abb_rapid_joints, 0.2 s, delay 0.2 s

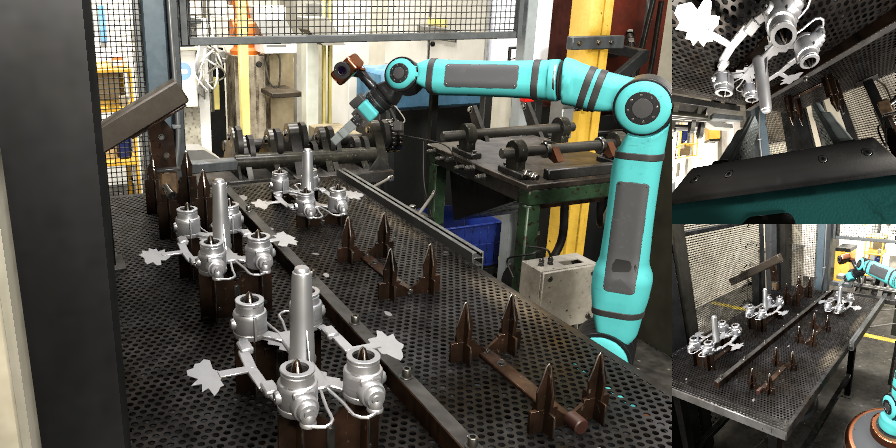R joints 3 -6 98 17 44 -24, 751 13 1105, 70 17 -69, -23 97 0, 75. Camera 33 1710 1480, 37 -87 -31, -92 -40 1
MoveAbsJ [2.7,-6.0,98.1,17.1,44.0,-23.6], vmax, fine, tool0;
g_MoveTo 74.7;

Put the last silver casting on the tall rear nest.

MoveAbsJ [5.7,-2.8,99.0,19.6,39.0,-26.9], vmax, fine, tool0;
